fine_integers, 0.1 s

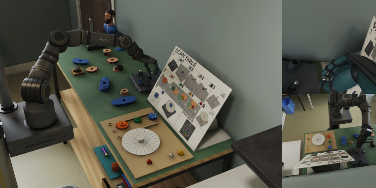R 648 58 96, 22 1 -97, 69 -71 15, 10, tips 13 26 105, 21 49 105, 5 50 105. Base. Camera -102 -1350 1037, 36 75 -56, 90 -44 0
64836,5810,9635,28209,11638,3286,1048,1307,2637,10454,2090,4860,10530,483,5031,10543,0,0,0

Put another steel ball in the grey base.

70590,9128,8829,27676,12781,3832,0,1461,3785,10137,1919,4368,10349,541,4576,10359,-5,-12,-1
